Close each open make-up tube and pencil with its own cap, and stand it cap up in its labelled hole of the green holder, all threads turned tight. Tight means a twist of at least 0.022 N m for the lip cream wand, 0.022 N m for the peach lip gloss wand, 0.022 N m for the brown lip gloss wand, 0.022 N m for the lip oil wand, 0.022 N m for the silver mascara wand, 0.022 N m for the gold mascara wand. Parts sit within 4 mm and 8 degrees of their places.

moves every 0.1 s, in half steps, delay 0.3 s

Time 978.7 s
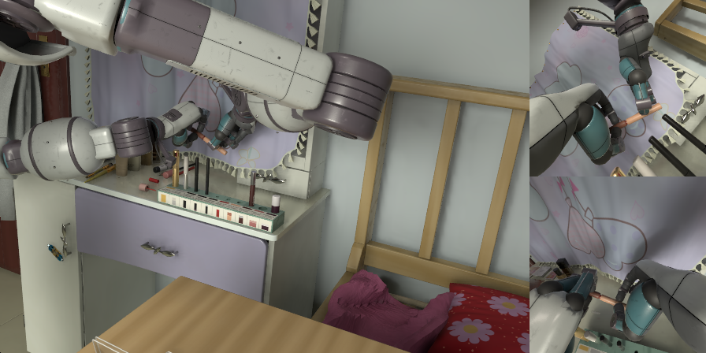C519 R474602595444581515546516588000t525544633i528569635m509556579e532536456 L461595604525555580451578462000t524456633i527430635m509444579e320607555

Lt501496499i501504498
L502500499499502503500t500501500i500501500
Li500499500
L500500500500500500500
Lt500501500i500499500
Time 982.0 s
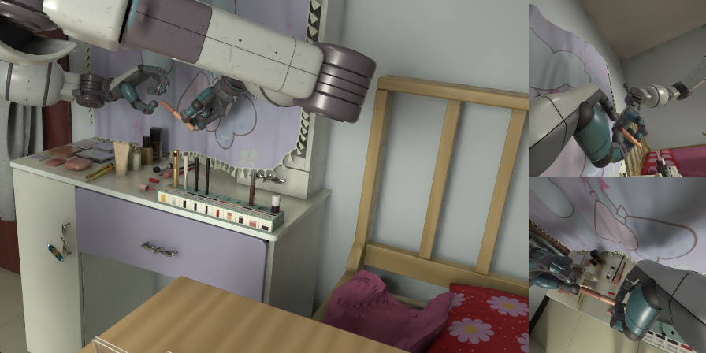C519 R452588597423562486524549584000t525544633i528569635m509556579e529534474 L435575610578541453450587493013t524466633i526418635m509446593e281554596

L518514486
L523516483502498499500
L521514484
L517510488
hold
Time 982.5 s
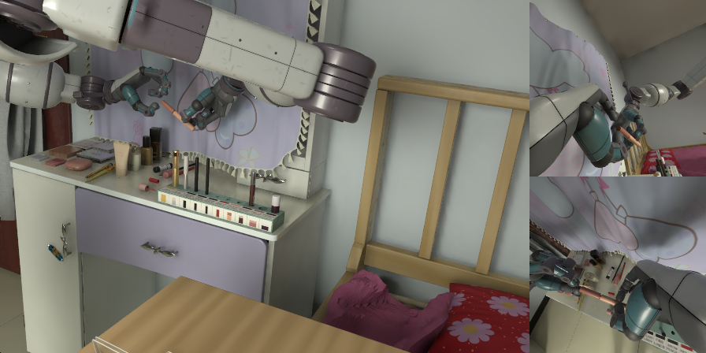C519 R452588597423562486524549584000t525544633i528569635m509556579e529534474 L437577608578541453450587493013t524466633i526418635m509446593e282555596

hold
hold
hold
hold
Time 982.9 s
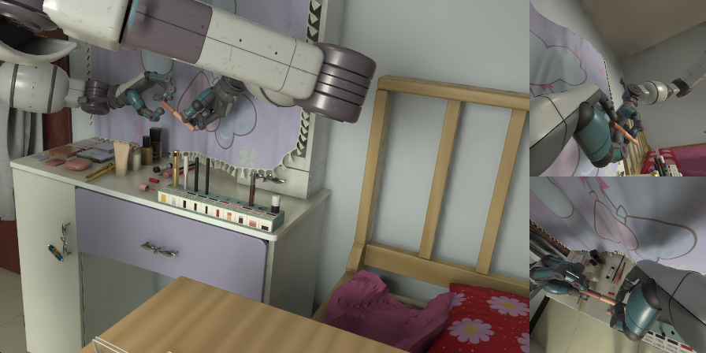C519 R452588597423562486524549584000t525544633i528569635m509556579e529534474 L440579606579541454451587493013t524466633i526418635m509446593e284558596

L500500500499498498500t500497500i501503500
L500500500497496499500t500495500i501505500
L500500500500498500500
Li500505500
L500500500502502499500i500505500
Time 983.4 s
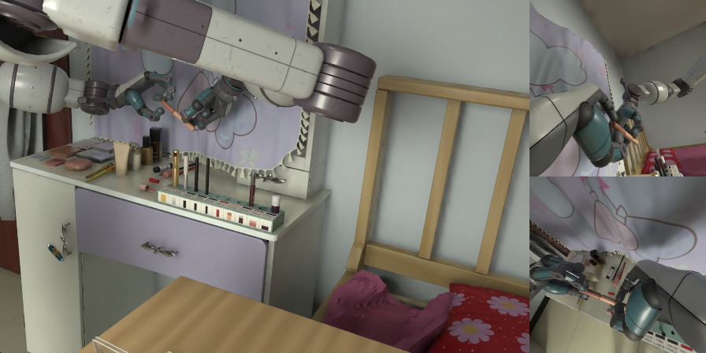C519 R452588597423562486524549584000t525544633i528569635m509556579e529534474 L440579606579541454451587493011t524464633i526419635m509446593e284558595

Lt500499500i501505500
Lt500498500i501505500
Lt500496500i501505500
Lt500496500i500505500
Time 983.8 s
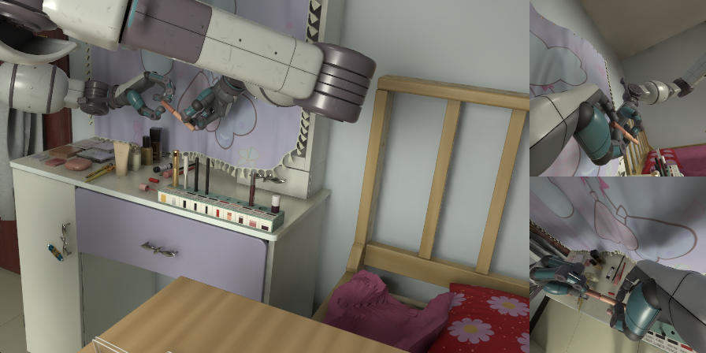C519 R452588597423562486524549584000t525544633i528569635m509556579e529534474 L440579606579541455451587493004t524461633i527426635m509446593e284558595

L500500500502502499500t500499499i500501499
L500500500510506493500t500496497i500504497m500500497
L502500499520512487500t501492495i502507495m500501496
L503498501534522478500i502508496
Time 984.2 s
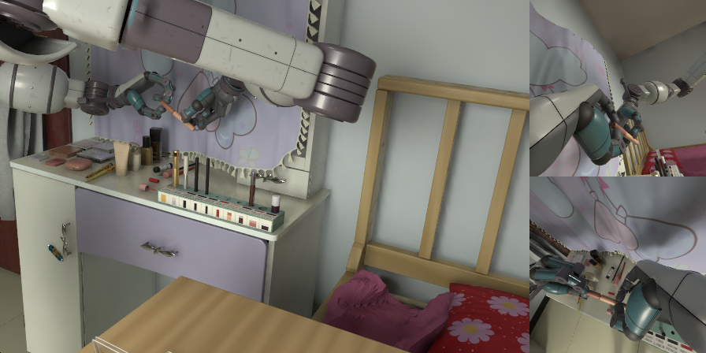C519 R452588597423562486524549584000t525544633i528569635m509556579e529534474 L440579606579541454451587493001t524459634i527429636m509446593e284558595

L503498501549530472500t501491497i502509496m500500496
L503498501563538463500t501492497m500500496
L502498499571544458500m500500496
L504498498575548456500m500500496
